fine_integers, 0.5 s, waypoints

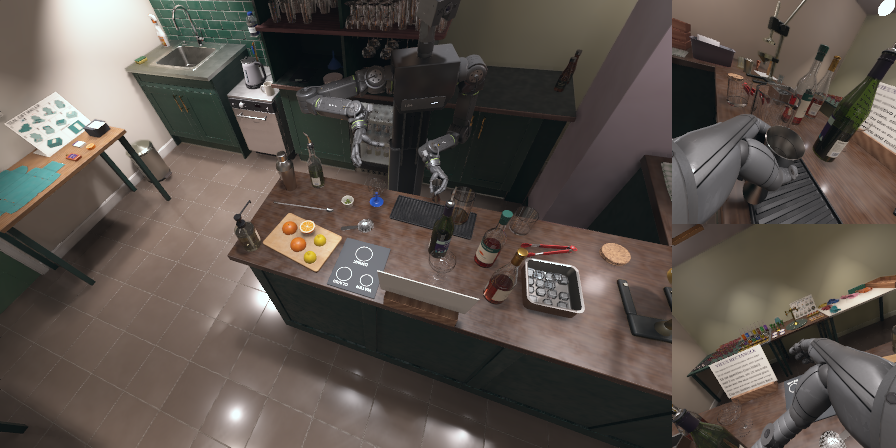R 518 -260 372, 65 63 -44, 69 -72 -1, 81, tips 13 -25 94, 18 102 97, 3 102 98, -11 102 95, -24 98 78. L 480 13 111, 75 -44 -49, -50 -87 0, 5, tips 12 -28 104, 19 -47 105, 5 -43 104, -8 -35 47, -18 -35 43. Base. Camera 1430 -316 1141, -61 -8 -79, 0 99 -10
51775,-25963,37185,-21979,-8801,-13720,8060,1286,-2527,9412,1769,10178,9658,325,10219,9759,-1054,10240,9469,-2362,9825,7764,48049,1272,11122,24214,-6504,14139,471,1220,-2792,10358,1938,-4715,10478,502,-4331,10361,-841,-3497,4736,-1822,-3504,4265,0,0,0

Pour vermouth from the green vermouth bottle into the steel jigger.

55074,-17556,23870,-21226,-8814,-15366,8060,1293,-1742,9862,1767,9731,9844,325,9922,9857,-1060,10221,9485,-2345,9863,7706,39903,7159,12594,20710,-11228,12179,0,1409,-3684,10144,1870,-4146,10308,487,-4145,10244,-898,-3551,4746,-1761,-3415,4290,34,38,-1
